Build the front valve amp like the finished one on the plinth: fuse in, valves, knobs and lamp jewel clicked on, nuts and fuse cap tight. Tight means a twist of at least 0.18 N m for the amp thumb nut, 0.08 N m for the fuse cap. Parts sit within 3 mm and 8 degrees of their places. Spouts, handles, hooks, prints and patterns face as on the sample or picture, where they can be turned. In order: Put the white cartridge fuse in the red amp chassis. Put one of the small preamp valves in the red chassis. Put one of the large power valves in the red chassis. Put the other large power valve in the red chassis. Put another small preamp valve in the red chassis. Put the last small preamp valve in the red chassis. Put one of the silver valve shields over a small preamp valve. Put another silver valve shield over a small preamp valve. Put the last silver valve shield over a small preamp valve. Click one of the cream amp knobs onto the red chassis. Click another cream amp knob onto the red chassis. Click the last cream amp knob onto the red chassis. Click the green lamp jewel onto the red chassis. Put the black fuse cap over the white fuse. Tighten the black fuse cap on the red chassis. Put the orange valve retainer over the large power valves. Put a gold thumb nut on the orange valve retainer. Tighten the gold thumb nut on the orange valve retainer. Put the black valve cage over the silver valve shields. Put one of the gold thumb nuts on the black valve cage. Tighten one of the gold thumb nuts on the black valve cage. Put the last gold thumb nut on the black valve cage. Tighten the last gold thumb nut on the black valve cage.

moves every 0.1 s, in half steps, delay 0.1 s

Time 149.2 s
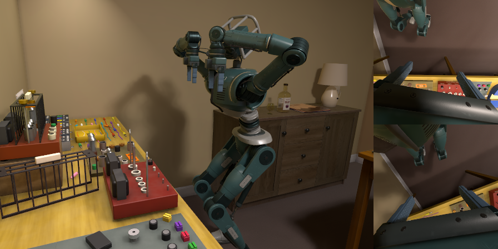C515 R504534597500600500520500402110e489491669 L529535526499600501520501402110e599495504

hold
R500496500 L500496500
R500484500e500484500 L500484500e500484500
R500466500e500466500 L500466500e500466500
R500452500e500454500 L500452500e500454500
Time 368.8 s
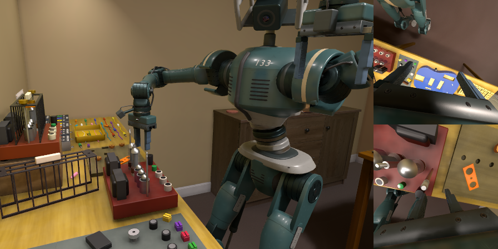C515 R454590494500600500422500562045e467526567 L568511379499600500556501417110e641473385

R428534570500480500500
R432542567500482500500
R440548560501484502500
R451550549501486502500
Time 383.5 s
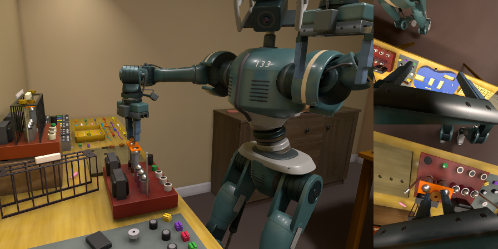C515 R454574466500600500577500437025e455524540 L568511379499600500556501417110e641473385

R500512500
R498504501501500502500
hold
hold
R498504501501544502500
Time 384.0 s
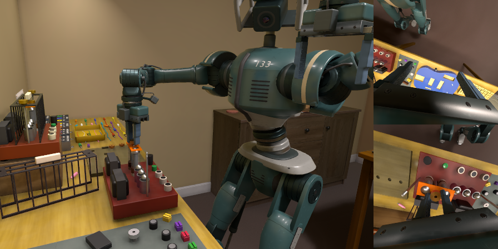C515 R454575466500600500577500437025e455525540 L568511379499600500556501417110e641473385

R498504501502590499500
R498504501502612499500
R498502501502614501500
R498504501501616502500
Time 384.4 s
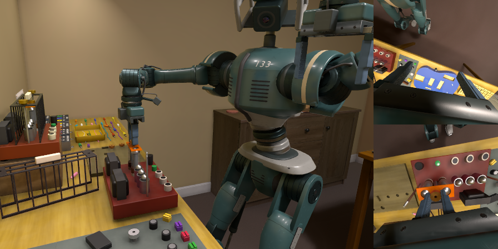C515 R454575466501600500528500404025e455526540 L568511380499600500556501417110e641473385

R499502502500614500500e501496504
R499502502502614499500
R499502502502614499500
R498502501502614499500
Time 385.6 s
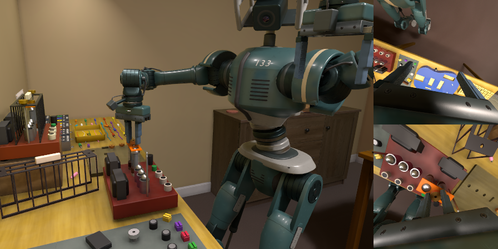C515 R454576466500600500418500557025e455528540 L568511379499600500556501417110e641473385

R500502500499614498500
R500502500500612500500
R500502500500614500500
R500502500499614498500
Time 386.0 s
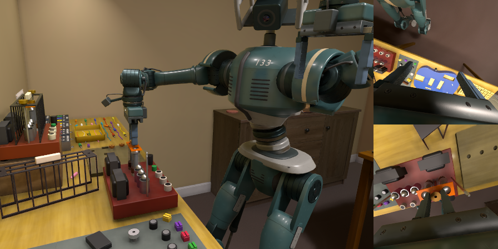C515 R454576466500600500485500599025e456529540 L568511379499600500556501417110e641472385

R500502500500614500500
R498502501500614500500e500500500
R498502501500612500500
R498502501500612500500
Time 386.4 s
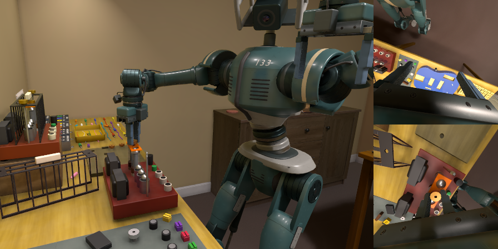C515 R454576466500600500562500578025e456529540 L568511379499600500556501417110e641473385

R498502501500606500500
R498502501500568500500
R498502501500526500500
hold
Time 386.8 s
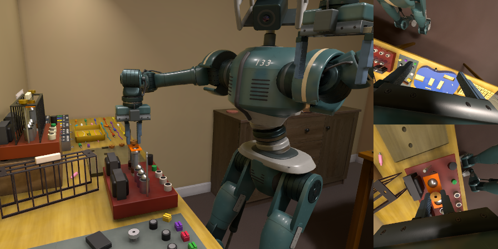C515 R454576466500600500596500529025e456530539 L568511379499600500556501417110e641473385

R498502501500500500500
R498502501500500500510
R498502501500500500508
hold
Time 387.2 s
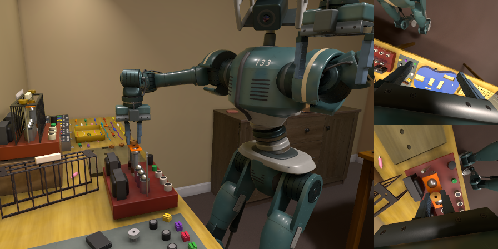C515 R454576466500600500596500528034e456530540 L568511379499600500556501417110e641473385

hold
R502498499500492500500
R502500499500456500500
R500500500500416500500
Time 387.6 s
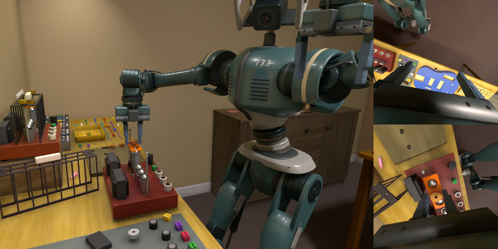C515 R454576466500600500594500533033e456530540 L568511379499600500556501417110e641472385

R499500498500394500500
R500500500500392500500
R500500500500392500500
R500500500500392500500e499488502
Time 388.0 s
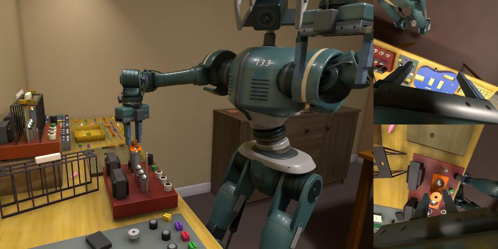C515 R454576466500600501547500588033e456530540 L568511379499600500556501417110e641472385

R500500500500390500500
R500500500500390500500
R500500500500392500500
R500498500498392501500
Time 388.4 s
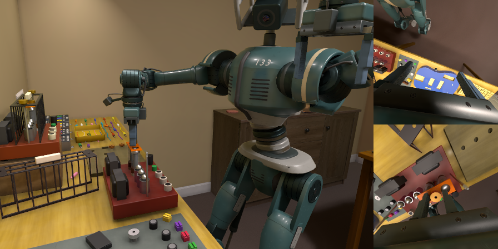C515 R454576466500600501471499596033e455528540 L568511379499600500556501417110e641472385

R500498500499392498500
R500500500500392500500
R500500500500390500500
R500500500500390500500
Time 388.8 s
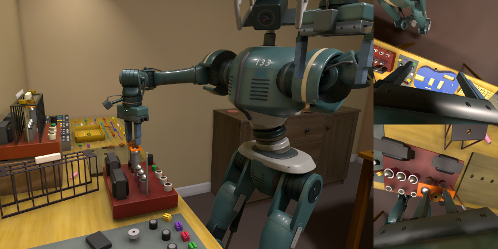C515 R454576466500600500412500547033e455528540 L568511379499600500556501417110e641472385

R498500501500392500500
R500500500500392500500
R501500502500392500500e499490504
R500500500500392500500
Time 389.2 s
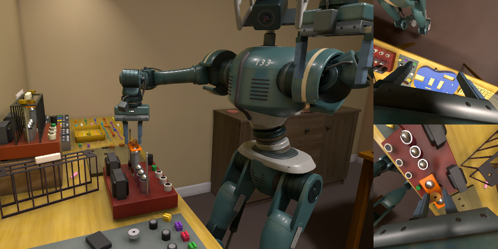C515 R454576466500600501404500471033e455527540 L568511379499600500556501417110e641472385

R500500500500392500500
R500500500499392498500
R500500500499392498500
R500500500500392500500
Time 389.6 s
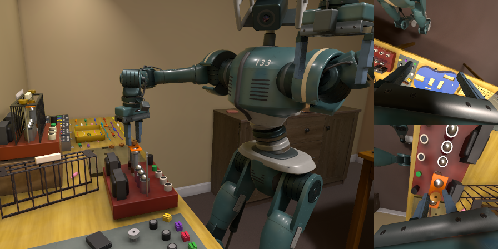C515 R454576466500600501453501412033e455526540 L568511379499600500556501417110e641473385

R500500500500390500500
R500500500500390500500
R500500500500390500500
R500500500498392501500e500490500
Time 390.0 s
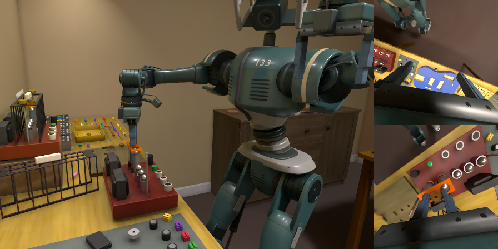C515 R454576466500600501529501404033e455526540 L568511379499600500556501417110e641473385

R500500500500392500500
R500500500500398500500
R500500500500434500500
R498500501500476500500
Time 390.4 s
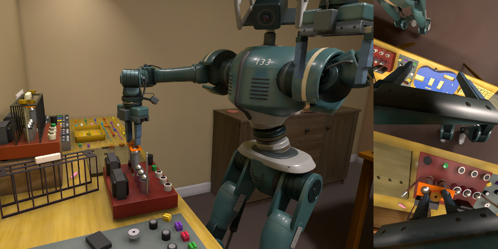C515 R454576466500600501586500449033e455524540 L568511379499600500556501417110e641472385

R501500502500496500500
R501500502500500500467
R500500500
hold
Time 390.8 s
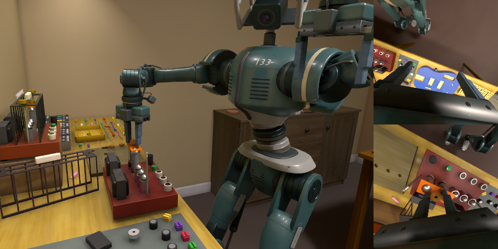C515 R454576466500600500588500453026e455524540 L568511379499600500556501417110e641472385

hold
R498500501500508500500
R498500501500544500500
R498500501500584500500
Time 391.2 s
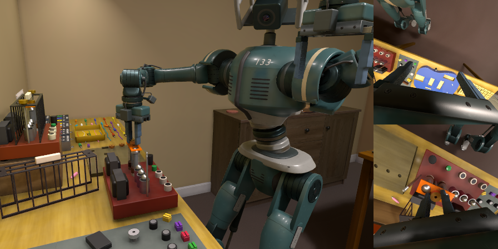C515 R454576466500600500586500448025e455525540 L568511379499600500556501417110e641472385

R498500501500604500500
R498500501500610500500
R498500501500612500500
R498500501500612500500e499498498
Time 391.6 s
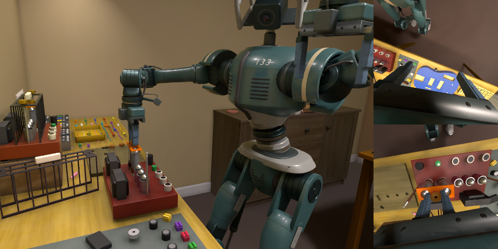C515 R454576466500600500529500404025e455526540 L568511379499600500556501417110e641472385

R498500501500610500500
R498500501500610500500
R498500501500610500500
R498500501500612500500
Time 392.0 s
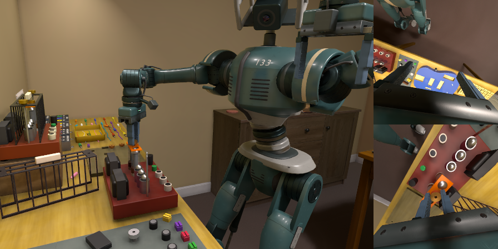C515 R454576466500600500453500412025e455526540 L568511379499600500556501417110e641472385

R498500501500610500500
R498500501500610500500
R498500501500610500500e500500500
R499500502500610500500
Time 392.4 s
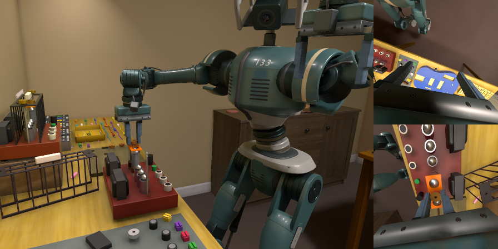C515 R454576466500600500404500472025e455527540 L568511379499600500556501417110e641472385

R499500502499610498500
R499500502499608498500
R499500502500608500500
R499500502502610499500
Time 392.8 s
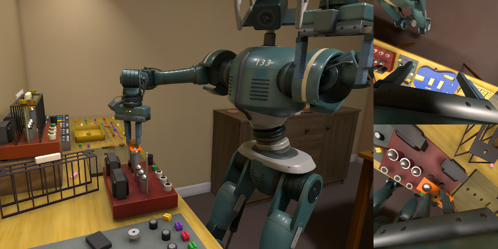C515 R454576466500600500412500548025e456528540 L568511379499600500556501417110e641472385

R500500500500610500500e499498498
R500500500500610500500
R500500500499610498500
R500500500500608500500
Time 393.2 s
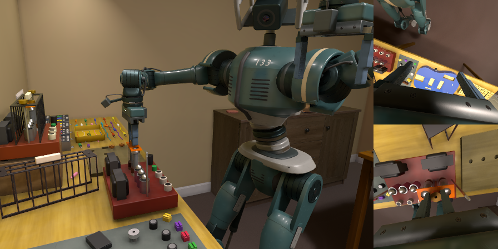C515 R454576466500600500472500596025e456528540 L568511379499600500556501417110e641472385

R500500500500610500500
R500500500500608500500
R500500500500608500500
R500500500500610500500
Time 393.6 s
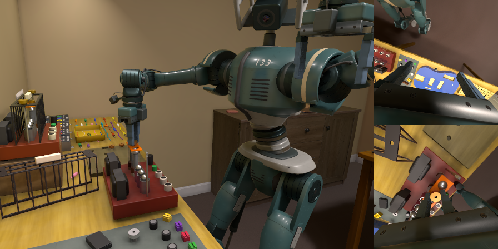C515 R454576466500600500548500588025e456530540 L568511379499600500556501417110e641472385

R500500500500610500500e500500500
R500500500500602500500
R500500500500566500500
R500500500500526500500
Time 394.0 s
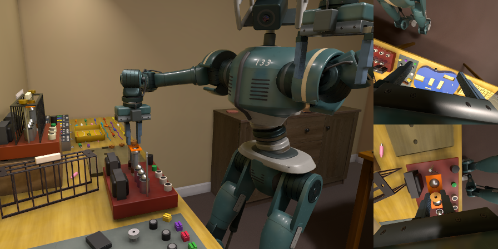C515 R454576466500600500595500533025e456530540 L568511379499600500556501417110e641472385

hold
hold
R500500500500500500510
R500500500500500500508
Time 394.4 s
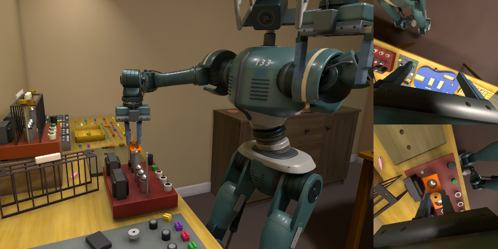C515 R454576466500600500596500528028e456530540 L568511379499600500556501417110e641472385

hold
hold
R500500500500492500500
R500500500500456500500
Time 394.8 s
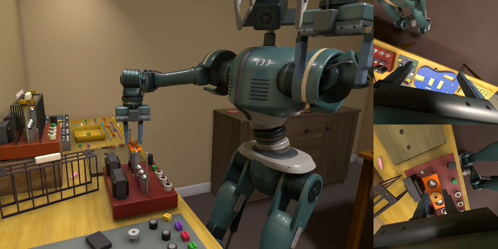C515 R454576466500600500595500530033e456530540 L568511379499600500556501417110e641472385

R500500500500418500500
R500500500500396500500
R500500500500392500500
R500500500500392500500
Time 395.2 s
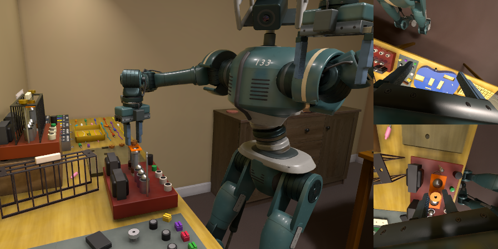C515 R454576466500600500556500583033e456530540 L568511379499600500556501417110e641472385

R500500500500390500500
R500500500500390500500
R500500500500390500500e499488502
R500500500500392500500
